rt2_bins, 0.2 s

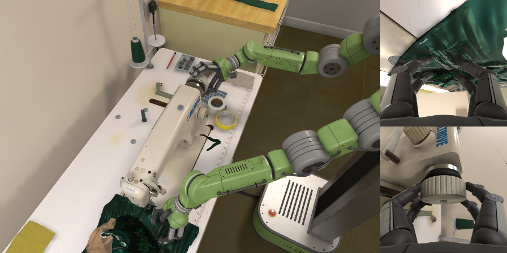R 657 64 175, 56 79 -25, 38 2 93, 81, tips 18 -49 146, 18 48 147, -18 44 147, -18 -44 147. L 524 597 25, 31 42 -85, -81 59 0, 46, tips 19 31 147, 18 -31 146, -18 -31 147, -18 31 147. Camera 324 780 963, 27 -52 -81, -89 -46 0

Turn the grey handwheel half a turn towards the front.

0 127 128 127 132 82 128 121 128 128 128 128 128 128 128 128 128 128 128 128 128 128 128 128 128 128 149 128 128 128 128 127 128 128 128 128 128 128 128
